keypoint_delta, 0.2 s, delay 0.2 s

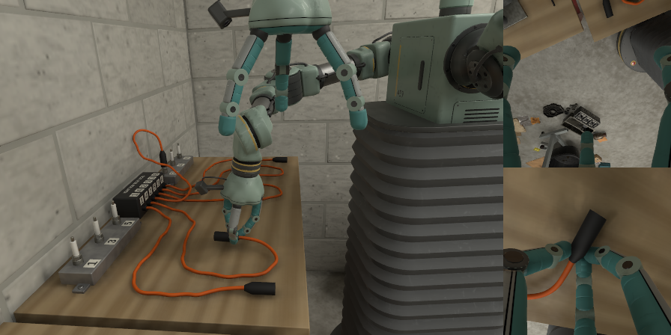R -48 396 665, -17 98 5, 23 -1 97, 8, tips 0 -26 145, 6 0 147, -4 -2 145. L 41 79 403, 0 100 0, -2 0 100, 142, tips 0 82 147, 71 -41 147, -71 -41 147. Base. Camera 425, -1 34 94, 100 4 0

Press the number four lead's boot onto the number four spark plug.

R487403567453488481504501516t500528485i461481461m537483463 L500500500500500500500500500 B500500500
